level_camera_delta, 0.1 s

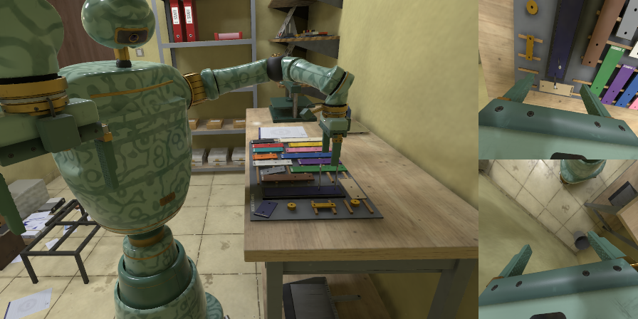R -232 180 312, 0 100 0, 56 0 83, 110. L 256 326 761, 0 100 1, 3 -1 100, 90. Base. Camera 463, -2 40 92, 100 5 0

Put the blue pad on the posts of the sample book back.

L502499506
